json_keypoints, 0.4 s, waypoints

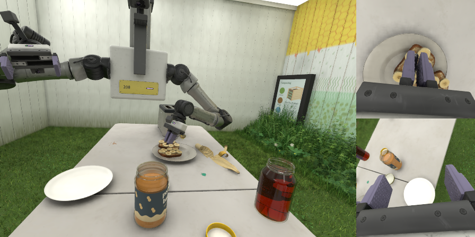R 465 -288 379, 77 37 -52, 34 -93 -15, 94. L 295 141 100, 12 -40 -91, -77 -62 17, 8. Base. Camera 1007 -7 370, -95 25 -21, 24 97 7
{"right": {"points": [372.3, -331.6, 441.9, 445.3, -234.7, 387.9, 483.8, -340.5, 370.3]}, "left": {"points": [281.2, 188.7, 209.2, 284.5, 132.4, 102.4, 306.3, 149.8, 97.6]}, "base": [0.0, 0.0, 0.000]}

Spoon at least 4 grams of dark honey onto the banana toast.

{"right": {"points": [372.3, -331.4, 441.9, 445.3, -234.6, 387.8, 483.8, -340.4, 370.3]}, "left": {"points": [288.5, 234.4, 210.0, 289.4, 139.7, 135.6, 304.5, 149.1, 126.5]}}
